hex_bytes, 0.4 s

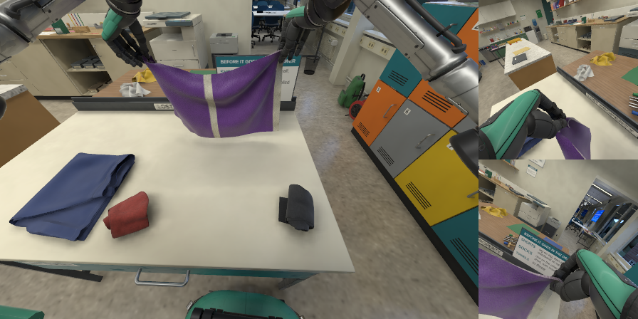R 121 134 537, -18 93 32, -2 -33 94, 0, tips 17 37 125, 21 51 126, 6 47 125, -13 46 122, -28 49 110. L -280 128 534, 6 93 37, 97 3 -25, 0, tips 19 -42 124, 23 -55 127, 7 -49 125, -12 -47 122, -28 -49 109. Base. Head 6 36. Camera 1230, -1 73 68, 100 2 0

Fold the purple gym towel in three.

87B8B88987B47F07E7FFF8008008008008008008008008008008008008008008008876FA877855867669FFF800800800800800800800800800800800800800800800800800800800800
